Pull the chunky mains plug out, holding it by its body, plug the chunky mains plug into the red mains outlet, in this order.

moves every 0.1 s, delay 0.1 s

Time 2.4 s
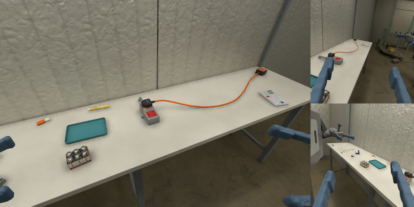C537 R564570293403509524521473594124e614632230 L426576295582508557557501418124e384596179

hold
Le503509504
Le508523510
Le512535516
Le514541521
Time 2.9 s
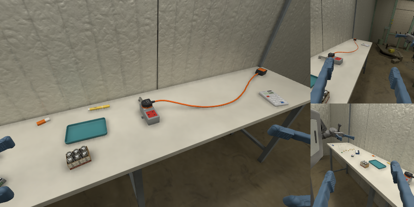C537 R564570293403509524521473594124e614632230 L426576295582508557557501418124e387602182

Le515542525
Le515541528
Le515539530
Le515536532
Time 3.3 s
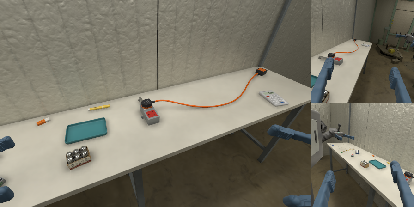C537 R564570293403509524521473594124e614632230 L426576295582508557557501418124e392616190

L503500505e511530531
L507501513e502519527
L514503524
L519504535
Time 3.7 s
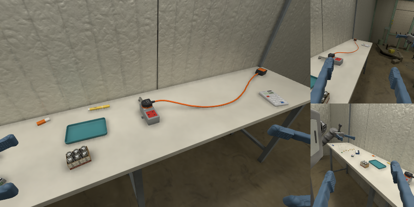C537 R564570293403509524521473594124e614632230 L428576299582508557557501418124e394624200

L525506544498499502500
L528507552495497504500
L531509556493495507500
L532511558490494509500
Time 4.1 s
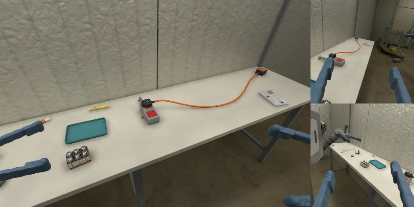C537 R564570293403509524521473594124e614632230 L437578315581514557558499419124e385623213

L532512558489493511500e455470560
L532513558489493511500
L532513557489493511500e462460574
L532514557488493511500e468454579
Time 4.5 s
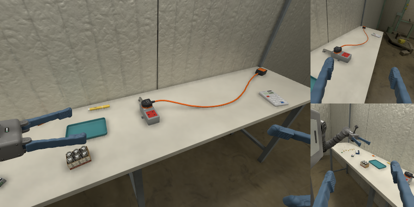C537 R564570293403509524521473594124e614632230 L448583335574531559563496423124e370612236

L529514554489493511500e476451578
L526514549490493510500e485453571
L522513545491493509500e495460564
L521514544491494508500e508475564
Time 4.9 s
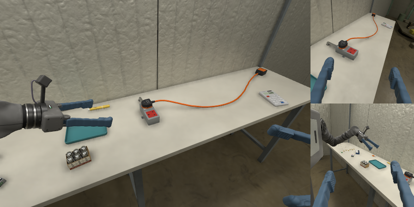C537 R564570293403509524521473594124e614632230 L458588352565547559569494428124e364596261

L522515545491494509500e522488566
L525516547490494509500
L528517551490494510500
L530519553489494511500
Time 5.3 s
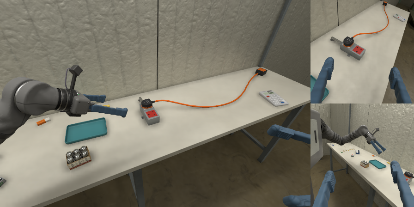C537 R564570293403509524521473594124e614632230 L466593368556560557575494434124e373593284

L531521555488494512500
L531522555488493512500
L530523555488493512500
L530524554488493511500
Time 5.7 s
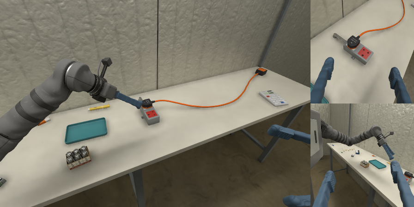C537 R564570293403509524521473594124e614632230 L476601387543575551580495440124e391589306

L529526554488493511500e558471546
L528527552489494511500e557465541
L524526547490494511500e556466534
L519524541491495509500e555472527
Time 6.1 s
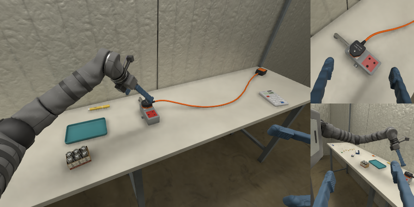C537 R564570293403509524521473594124e614632230 L485609405529586542584497446124e411578321

L515521533493495507500e548477520
L511517525495496505500e538482513
L506510515e522488507
L503505506
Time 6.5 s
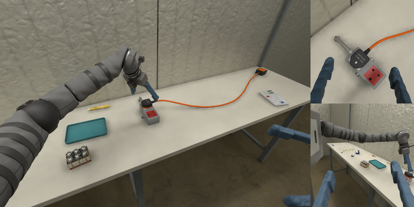C537 R564570293403509524521473594124e614632230 L489615414522591536587499450124e423572326

hold
L501501500
hold
hold
hold
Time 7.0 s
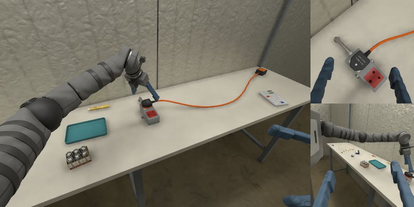C537 R564570293403509524521473594124e614632230 L490616415521591537587500451124e425571327

L500508502500501501460
L500518504
L502529507
L503535509
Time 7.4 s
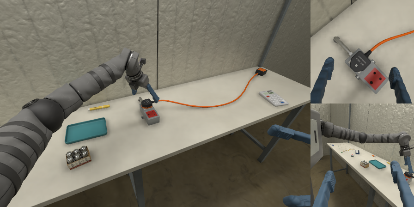C537 R564570293403509524521473594124e614632230 L490619416521591536587500450117e426572327

L504533510
L504529509
L503521508
L502514505
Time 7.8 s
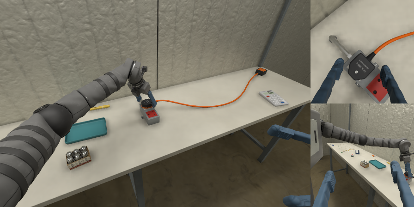C537 R564570293403509524521473594124e614632230 L491631419521591536587500450084e432577326

L501508503
hold
hold
L501500500500501500460
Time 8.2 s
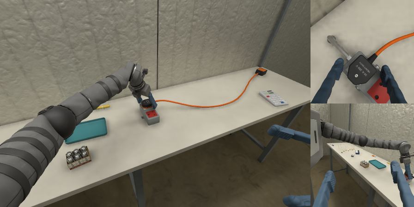C537 R564570293403509524521473594124e614632230 L491633420521591536587500450084e433578326

L501500500500501500460
L500500500500500500460
L500500500500500500460
L500500500500500500460
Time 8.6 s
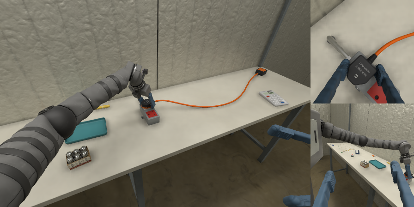C537 R564570293403509524521473594124e614632230 L491633420521591536586500449057e433578326

L500500500500500500490
L500500500500500500490
L500500500500500500490
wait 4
L500495500
L500490500
L500485500
L500479500
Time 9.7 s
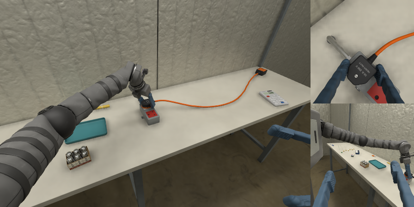C537 R564570293403509524521473594124e614632229 L491633420521591536586500449057e433577326

L501474500
L501469500
L501468500
L500469499
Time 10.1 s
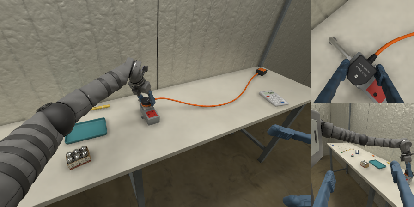C537 R564570293403509524521473594124e614632230 L492625421521591536586500449057e432573327

L499485499
L498495500
L500504500
hold
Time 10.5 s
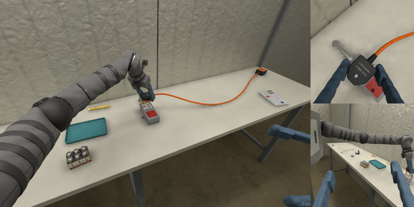C537 R564570293403509524521473594124e614632230 L491622420521591536586500449057e432572328

hold
hold
L503499492
L507499483
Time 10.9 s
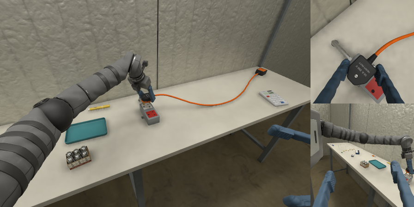C537 R564570293403509524521473594124e614632230 L492623420521591536586500449057e432572327

L512500471e483511495
L515501464
L515502465
L512504471
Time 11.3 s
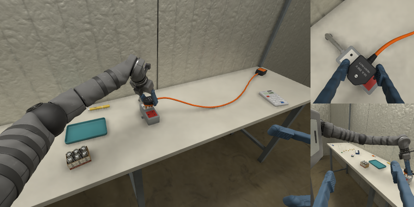C537 R564570293403509524521473594124e614632230 L496623409521591537586501450057e425576326

L508505481
L505507488
L503508494e497499499
L501509498e497498500
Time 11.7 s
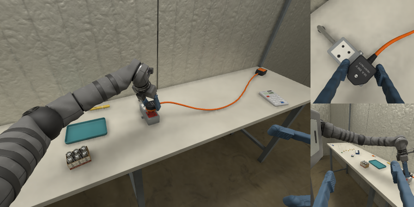C537 R564570293403509524521473594124e614632230 L498625404521591536586501449057e423577325

L500511499e498499500
L499512500
L499509499
hold
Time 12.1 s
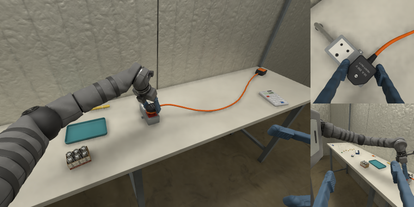C537 R564570293403509524521473594124e614632230 L498628404521591536586500449057e423577325

hold
L500502500
hold
hold
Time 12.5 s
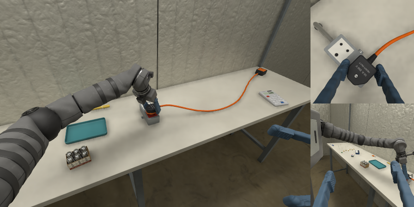C537 R564570293403509524521473594124e614632230 L498629404521591536586500449057e423578325

hold
L499505499
L498510499
L498515499
L498518499
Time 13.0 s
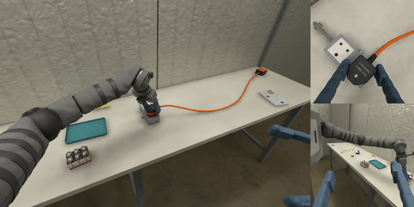C537 R564570293403509524521473594124e614632230 L498630404521591537586500449057e423578325

L498522498
L498524498
L499524498
L499527498
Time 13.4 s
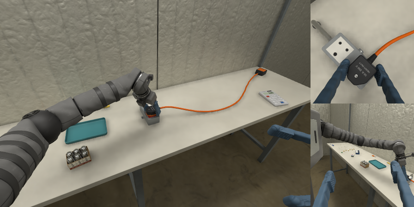C537 R564570293403509524521473594124e614632230 L498632404522590538586500449057e422580324

hold
L499521498
L499512498
L500503499
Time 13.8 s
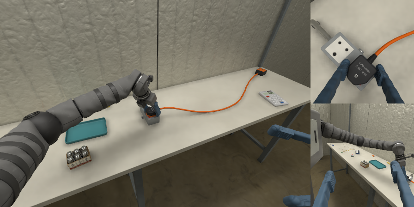C537 R564570293403509524521473594124e614632230 L499633404522590538586501449057e422581324

L500498500
L500495500
hold
hold
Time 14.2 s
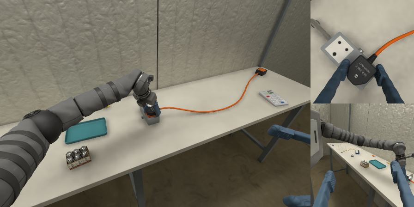C537 R564570293403509524521473594124e614632230 L499633404521591536586500449057e423580324

hold
L500498500500500500537
L500499500
L499498499
L499495497
L496487494
L494478488
L490466480
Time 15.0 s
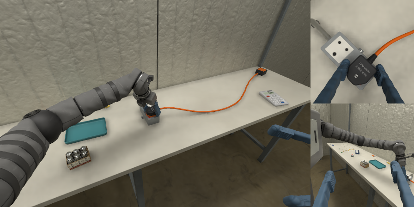C537 R564570293403509524521473594124e613632229 L498631403521591536586500449066e421578324

L487467476
L485466471
L483467468
L484474469
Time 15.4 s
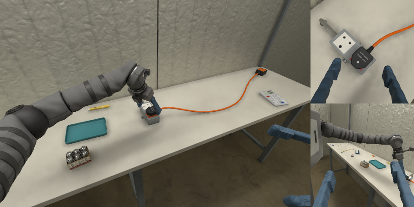C537 R564570293403509524521473594124e614632230 L494621396521591537586501449094e414574323

L486481473
L491489482
hold
hold
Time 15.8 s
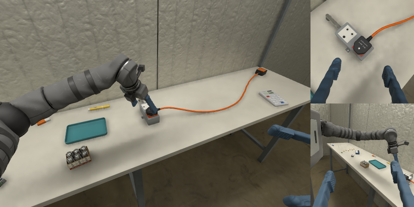C537 R564570293403508524521473594124e614632230 L489613386521591537586501449094e405570320

hold
hold
hold
hold
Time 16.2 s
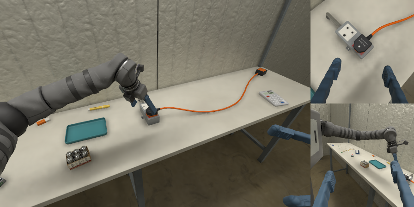C537 R564570293403509524521473594124e614632230 L489613386521591536586500449094e405570320

hold
hold
hold
hold
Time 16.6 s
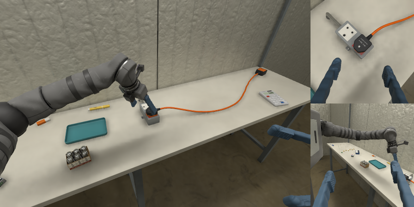C537 R564570293403509524521473594124e614632230 L489613386521591536586500449094e405570320

done
